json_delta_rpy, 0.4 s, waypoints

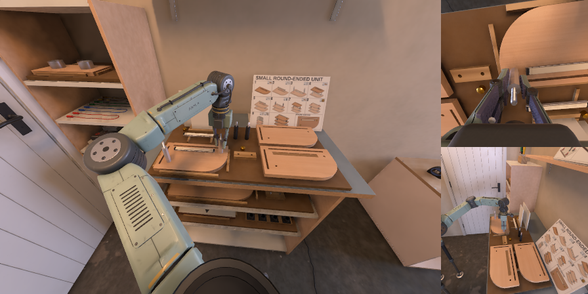R 742 51 93, 0 0 -100, 12 99 0, 20. Base. Head 5 40. Camera 241 7 488, 76 7 -64, 9 -100 0

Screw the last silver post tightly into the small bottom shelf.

{"arm": {"position": {"x": -0.1, "y": 0.0, "z": 0.0}, "rotation": {"roll": 0.0, "pitch": 0.0, "yaw": -1.0}, "grip": 0.33}}
